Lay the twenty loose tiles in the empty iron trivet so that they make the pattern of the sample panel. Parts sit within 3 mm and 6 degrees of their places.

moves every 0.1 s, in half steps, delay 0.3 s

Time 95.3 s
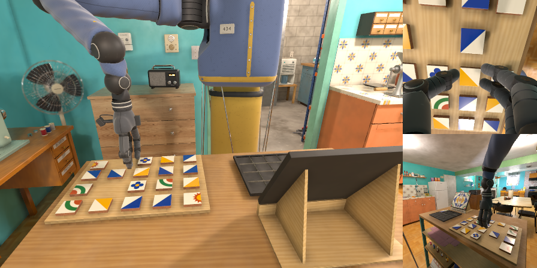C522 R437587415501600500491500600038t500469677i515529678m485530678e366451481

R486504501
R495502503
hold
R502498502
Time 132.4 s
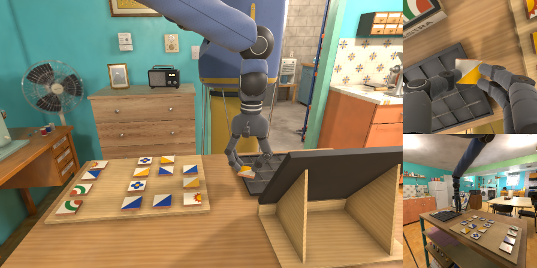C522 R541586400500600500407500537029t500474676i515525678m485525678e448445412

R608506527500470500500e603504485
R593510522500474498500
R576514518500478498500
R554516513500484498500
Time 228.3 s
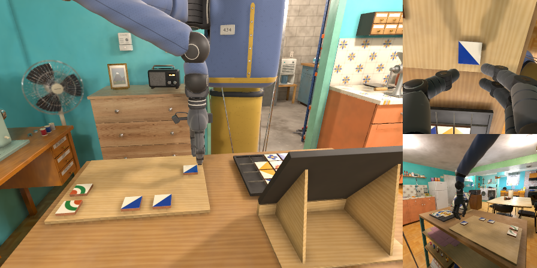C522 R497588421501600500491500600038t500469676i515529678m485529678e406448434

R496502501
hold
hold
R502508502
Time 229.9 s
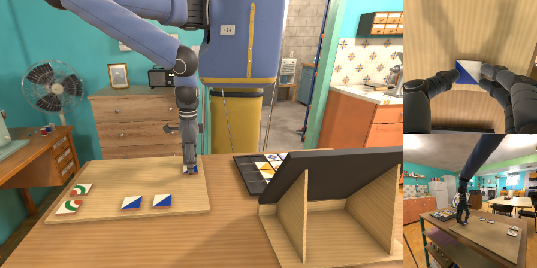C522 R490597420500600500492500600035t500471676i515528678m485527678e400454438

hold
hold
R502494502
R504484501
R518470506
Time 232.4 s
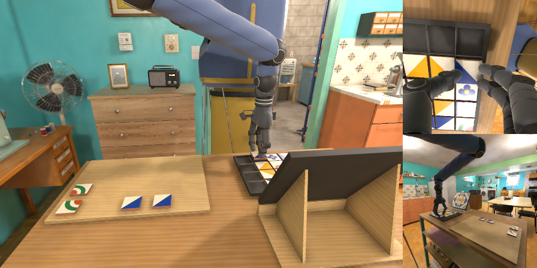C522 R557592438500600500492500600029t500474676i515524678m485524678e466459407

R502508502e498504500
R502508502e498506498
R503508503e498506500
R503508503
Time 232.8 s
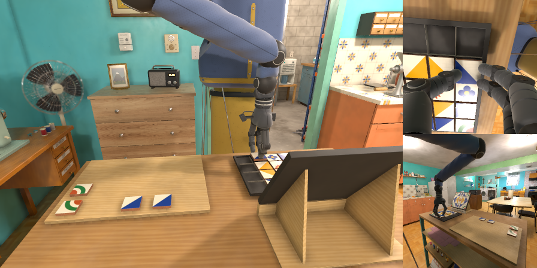C522 R557594438500600500492500600029t500474676i515524678m485524678e466460407

R502508502
R500504502
hold
hold
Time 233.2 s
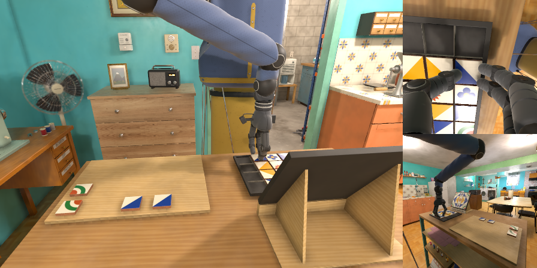C522 R557596438500600500492500600029t500474676i515524678m485524678e467461406

R502500502
hold
Rt500514495i500489497
Rt500510497i500492498m500493498
Rt500503499i500499499m500499499
Rt500497500i500503500m500503500
Ri500504500m500504500
Rt500496501i500504501m500504501
R502498502t500497501
R502492502t500497501
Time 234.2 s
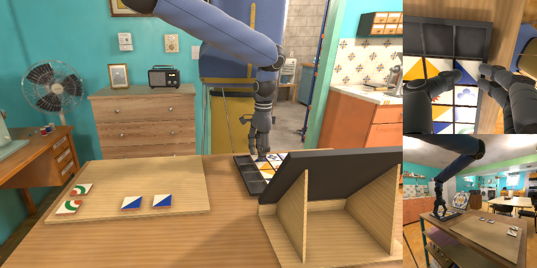C522 R557596438500600500492500600029t500474676i515525677m485525677e467462406

R500484500t500496501i500501500m500501500
R485472497t500498500
R468464493t500500499
R441464484
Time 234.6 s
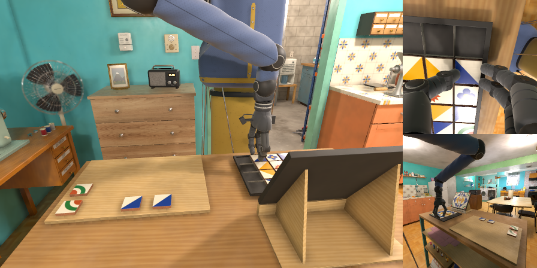C522 R557596438500600500492500600037t500470677i515528678m485528678e467461406

R417472477t500501500
R395480470e380474541
R382486465e368472552
R377494464e364480561
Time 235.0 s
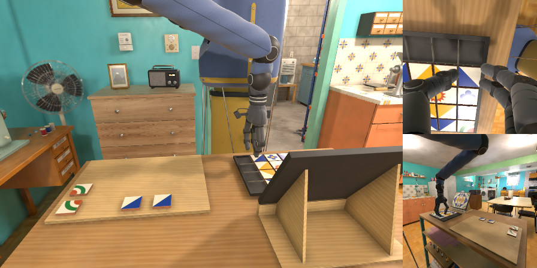C522 R552590437500600500492500600039t500469676i515529678m485529678e457455409

R377496464e370486568
R376498466e375488575
R376498466e382488579
R375498464e393490581
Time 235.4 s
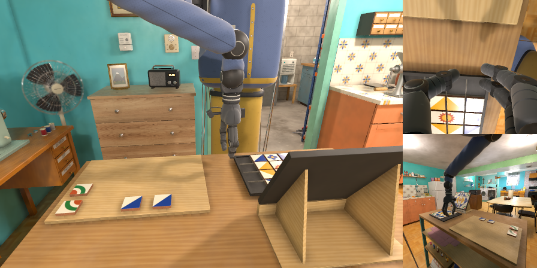C522 R524586428501600500492500600038t500469677i515529678m485529678e429450419

R377496462e400492584
R375498464e410492583
R375498464e418494584
R378498466e429496579
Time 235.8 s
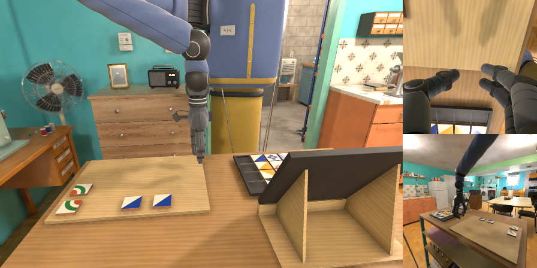C522 R496586420501600500491500600038t500469677i515529678m485529678e403447437

R378498466e433506578
R377494462e432528583
R375498464
R373498464
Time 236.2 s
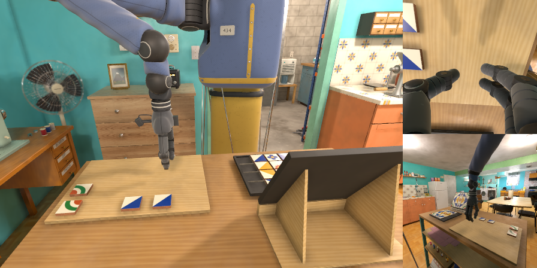C522 R467587412501600500491500600038t500469677i515529678m485529678e385445455

R377496464e460528562
R384498466e465530555
R391502471
R408504473
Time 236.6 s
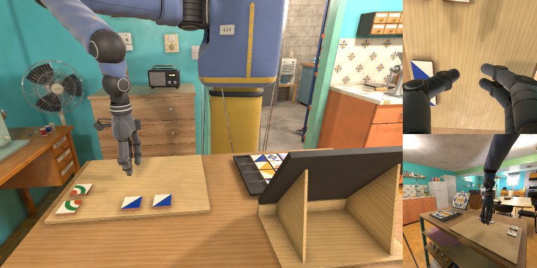C522 R443587404501600500491500600038t500469677i515529678m485529678e372449472

R426510480
R446508485
R463508490
R478506495
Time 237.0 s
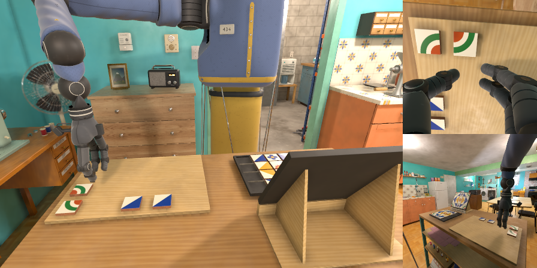C522 R415588396501600500492500600038t500469677i515529678m485529678e367453481

R491504498
hold
hold
hold
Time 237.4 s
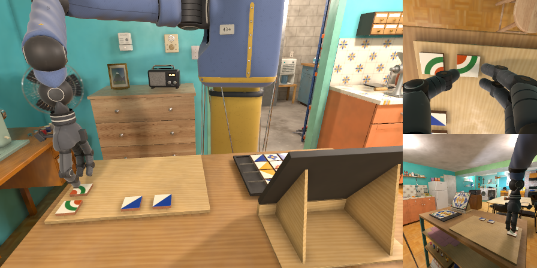C522 R405590393501600500492500600038t500469677i515529678m485529678e366454482

hold
hold
hold
R502494502
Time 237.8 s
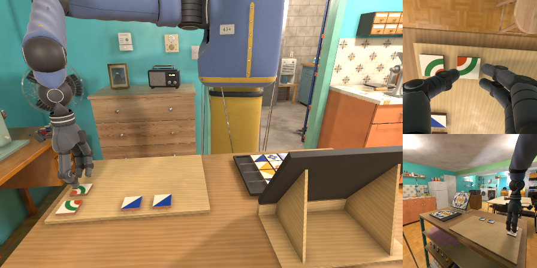C522 R404591393500600500492500600038t500469677i515529678m485529678e366455482

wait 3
R502508500
R502518500
R502522502
R503518503e503508493
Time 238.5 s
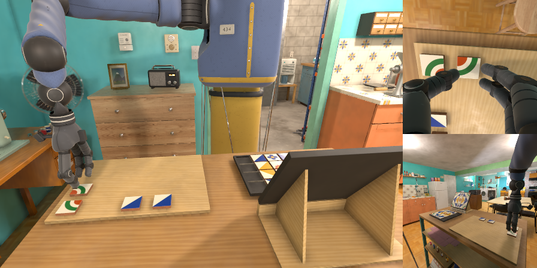C522 R405590393500600500492500600038t500469677i515529678m485529678e366455482

R503512503e505504493
R504506501
R503502503
hold
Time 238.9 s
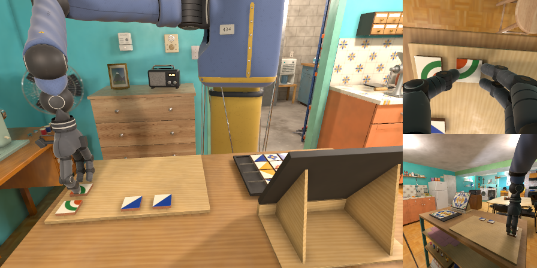C522 R404595393500600500492500600038t500469677i515529678m485529678e367456481

Rt500504500i500496500m500496500
Rt500508500i500493500m500493500
Rt500504499i500497499m500497499
Rt500510497i500492498m500492498
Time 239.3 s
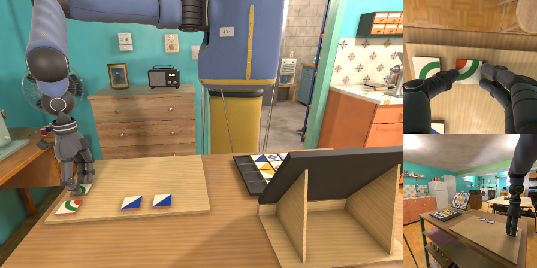C522 R405597393500600500492500600038t500469677i515529678m485529678e367457480

Rt500515495i500488497m500488497
Rt500515495i500488497m500488497
hold
hold
R502492502
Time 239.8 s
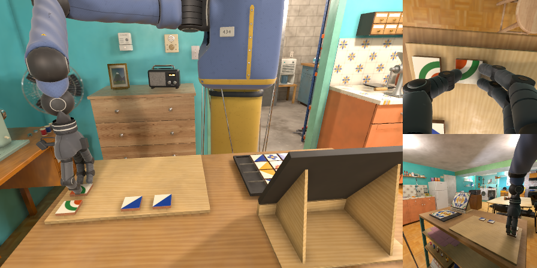C522 R405597393500600500492500600029t500474676i515525678m485525678e367457480

R504484501
R518468500
R539456502
R566458502
R589468503e519488467
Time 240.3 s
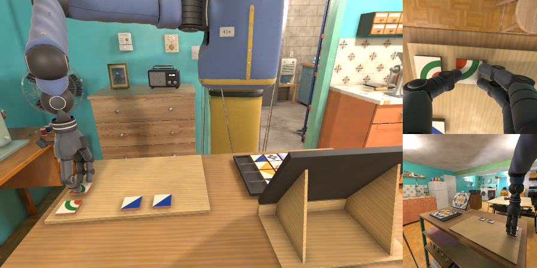C522 R405595393500600500492500600029t500474676i515525678m485525678e367456481

R611478502e528490451
R627484501e534498441
R633492501e541502434
R632496504e546506430
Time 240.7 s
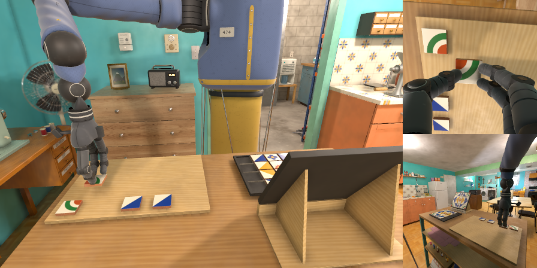C522 R418588393500600499492501600029t500474676i515525678m485525678e369453477

R632496504e553506427
R632498504e559508425
R632498504e562512427
R631496502e564510428
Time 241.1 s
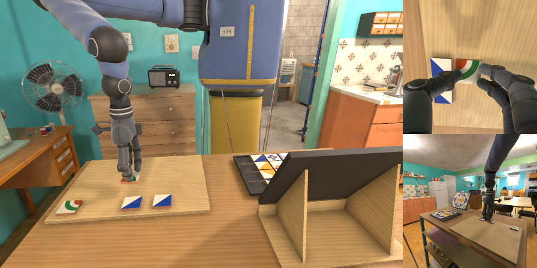C522 R450586393500600500492500600029t500474676i515525678m485525678e378452463

R632496504e574508426
R632498504e580514427
R632496504e583514430
R631496502e586514434
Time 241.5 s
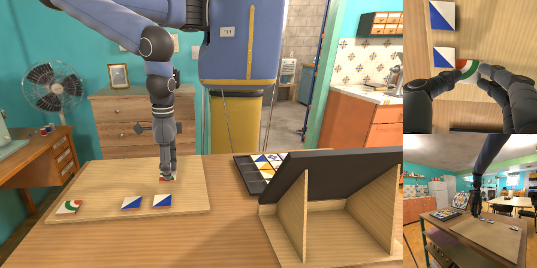C522 R475586393500600500492500600029t500474676i515525678m485525678e393453445

R631498502e591514437
R630498504e599512439
R624500505e597512446
R617504503
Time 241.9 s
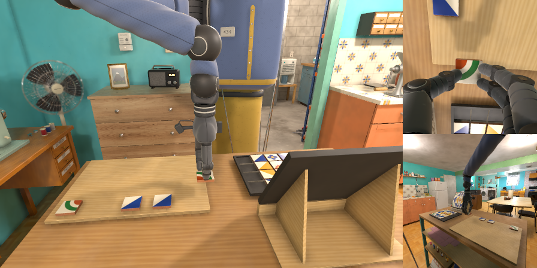C522 R504586394500600500492500600029t500474676i515525678m485525678e413455429

R599510503
R580514503
R560518501
R542516503
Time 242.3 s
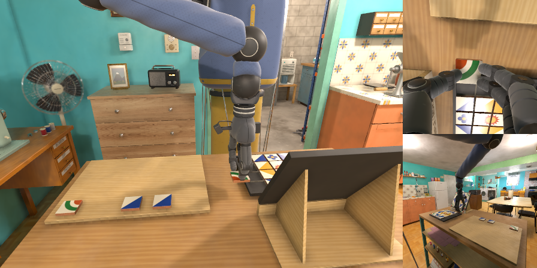C522 R534587394500600500492500600029t500474676i515525678m485525678e435457416

R525512503
R515508503
hold
hold
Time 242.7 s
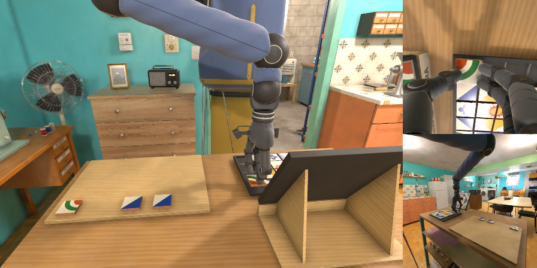C522 R545591394500600500492500600029t500474676i515525678m485525678e447462411

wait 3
R500498502
hold
hold
R502498502
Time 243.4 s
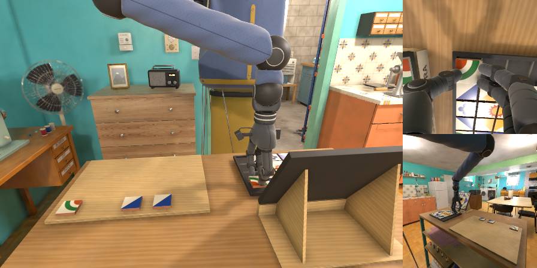C522 R546592394500600500492500600029t500474676i515525678m485525678e449463411

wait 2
R502502502
R502506502
R502508502
R502508502
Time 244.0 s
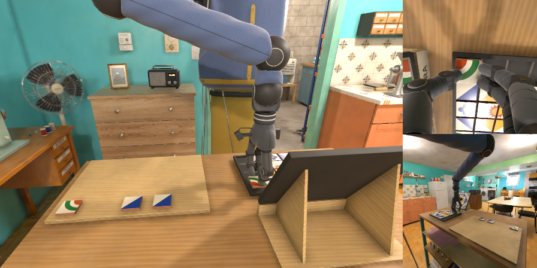C522 R546592394500600500492500600029t500474676i515525678m485525678e449463411

R502508502
R502508502
R500506502
R500508502
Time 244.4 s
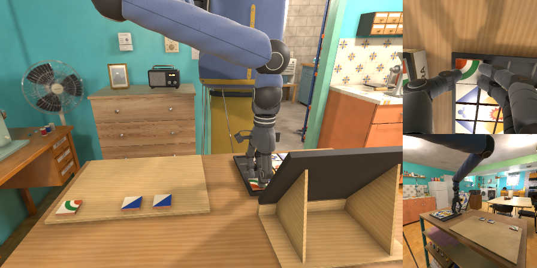C522 R546595394500600500492500600029t500474676i515525678m485525678e449465411

hold
hold
R500500500e496498501
R500494502
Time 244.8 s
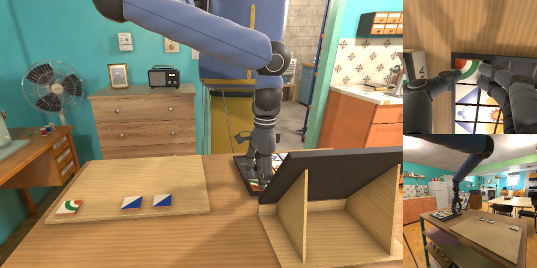C522 R546595394500600500492500600029t500474677i515525678m485524678e449466411

R500488502
R502482502
R502484502
R502490502
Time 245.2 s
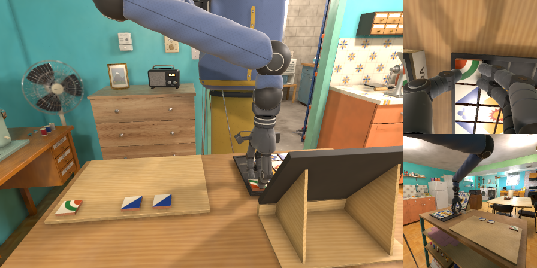C522 R546595394500600500492500600029t500474677i515525678m485524678e450465411

hold
hold
R501500504501502496500
R501502504502502491500
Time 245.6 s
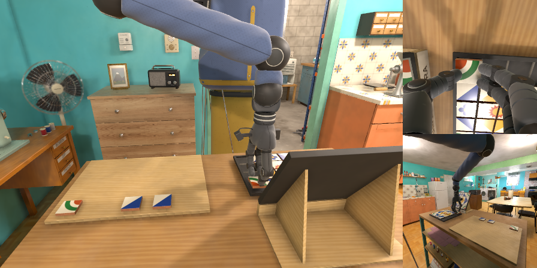C522 R546592394500600500492500600029t500474677i515525678m485524678e449463411

R500506502
R502508502
R504508501500500498500
R502508500
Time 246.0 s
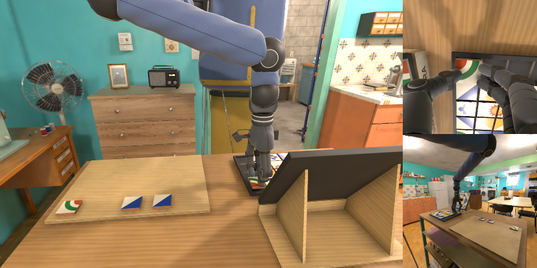C522 R546593394504600501493499600029t500474677i515525678m485524678e446464412

R500506500
R500504502
hold
hold
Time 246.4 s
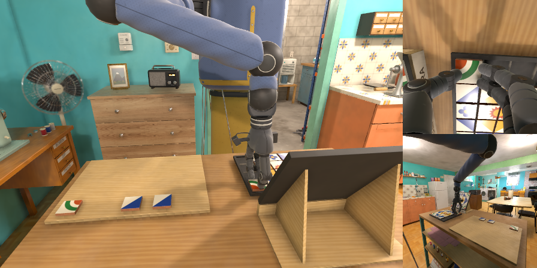C522 R546595394505600501492500600029t500474677i515525678m485524678e445467412

hold
Rt500513496i500490497m500490497
Rt500507497i500495498m500495498
Rt500499499i500501499m500501499
Rt500497500i500503500m500504500
R502498502t500496500i500504500m500504500
Rt500497501i500503501
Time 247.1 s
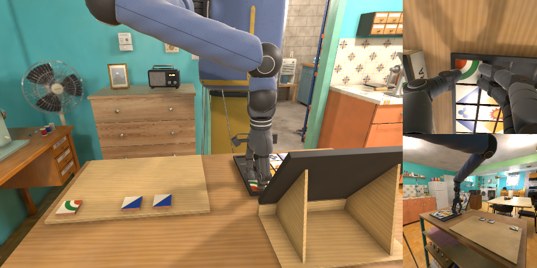C522 R546596394505600501492500600029t500474676i515525678m485525678e445467412

R502494502m500501500
R502488502
R494478499500504502500t500499500i500501500m500501500
R479468497500512502500
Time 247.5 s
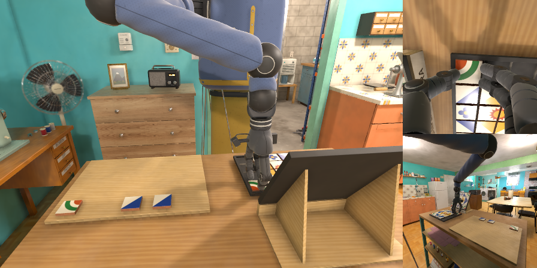C522 R546596394505600501492500600036t500470677i515528678m485528678e445467412

R456464493500522500500
R430468489502534502500
R406478482502544502500
R389486479502552502500
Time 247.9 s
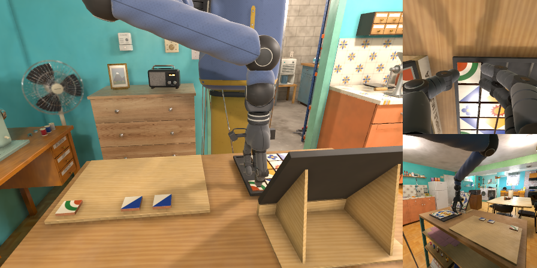C522 R542591393504600501499500600038t500469677i515529678m485529678e442464413

R378490478503558503500e410492549
R376494476503560503500e413490550
R378496476501560504500e416498553
R378500478501558504500e420506555
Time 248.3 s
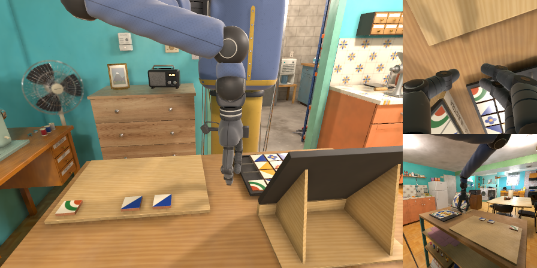C522 R520587389504600501534498594038t500469677i515529678m485529678e424463421

R376500478501558504500e424510556
R376496476500558502500
R380498477500558502500
R387500478499554504500e449502546
